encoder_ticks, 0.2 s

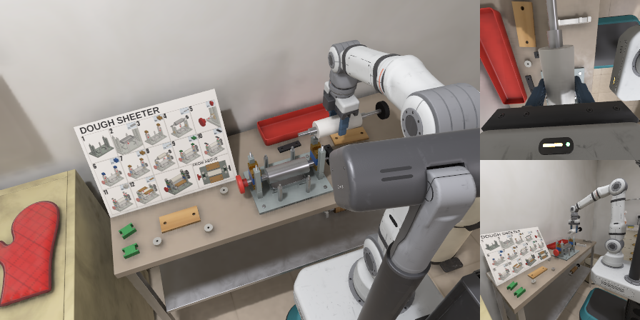R joints 6 -1 115 0 66 84, 441 -41 953, 0 0 -100, -100 0 0, 49. Torso joints 319. Base. Camera -227 367 1697, 65 -11 -75, -28 -95 -10
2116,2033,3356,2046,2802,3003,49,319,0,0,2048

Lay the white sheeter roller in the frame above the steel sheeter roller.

2031,2021,3342,2049,2828,3086,39,319,0,0,2048
